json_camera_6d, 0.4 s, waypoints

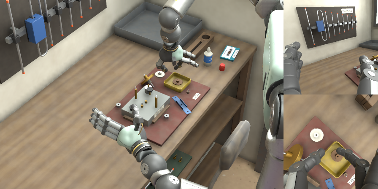R 118 -108 1919, 6 50 86, 97 -23 7, 25, tips 0 -22 145, 23 103 129, 0 20 147, -23 102 129. L -84 58 1502, -51 -66 55, 81 -17 55, 126, tips 0 76 145, 23 -74 147, 0 -74 147, -23 -74 147. Base. Camera 1249, -1 -76 -65
{"right": {"position": [0.118, -0.108, 1.919], "rotation": [-0.233, -0.835, 0.498, 0.971, -0.229, 0.070], "gripper": 0.025, "thumb": [0.000, -0.022, 0.145], "index": [0.023, 0.103, 0.129], "middle": [0.000, 0.020, 0.147], "ring": [-0.023, 0.102, 0.129]}, "left": {"position": [-0.084, 0.058, 1.502], "rotation": [0.271, -0.733, -0.624, 0.815, -0.170, 0.555], "gripper": 0.126, "thumb": [0.000, 0.076, 0.145], "index": [0.023, -0.074, 0.147], "middle": [0.000, -0.074, 0.147], "ring": [-0.023, -0.074, 0.147]}, "base": [0.000, 0.000, 0.000]}

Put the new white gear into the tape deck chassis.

{"right": {"position": [0.076, -0.123, 1.953], "rotation": [-0.445, -0.580, 0.683, 0.896, -0.295, 0.333], "gripper": 0.024, "thumb": [0.000, -0.022, 0.145], "index": [0.023, 0.103, 0.129], "middle": [0.000, 0.020, 0.147], "ring": [-0.023, 0.102, 0.130]}, "left": {"position": [-0.085, 0.058, 1.502], "rotation": [0.271, -0.734, -0.623, 0.814, -0.171, 0.555], "gripper": 0.126, "thumb": [0.000, 0.076, 0.145], "index": [0.023, -0.074, 0.147], "middle": [0.000, -0.074, 0.147], "ring": [-0.023, -0.074, 0.147]}, "base": [0.000, 0.000, 0.000]}
